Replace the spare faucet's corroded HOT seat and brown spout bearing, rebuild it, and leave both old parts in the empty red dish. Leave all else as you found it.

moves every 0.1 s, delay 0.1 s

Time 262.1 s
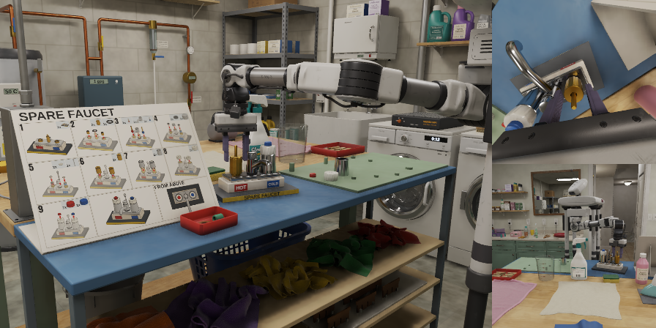C511 R494558556500600500406500466043e562500496

R500500500500444500500
R500500500499444500500
R501500500499444500500
R501500500500444501500
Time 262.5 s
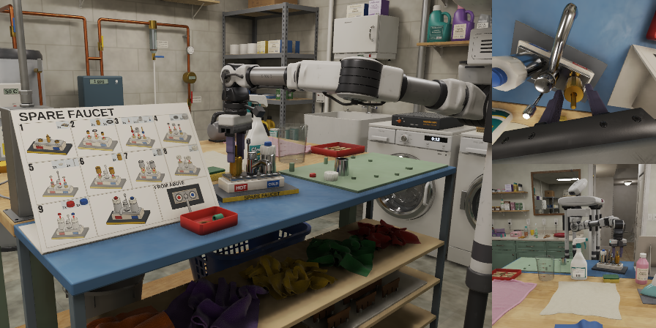C511 R494558556500600500463500407043e562499497

R500500500500444501500
R500500500500444500500
R500500501500444500500
R500500500500444500500
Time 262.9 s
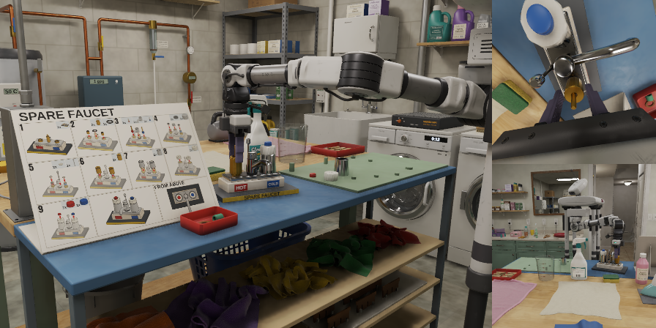C511 R494558557500600500545500411043e563497497

R500500500500444500500
R500500500500444500500
R500500500500444500500
R500500500500447500500e500496502
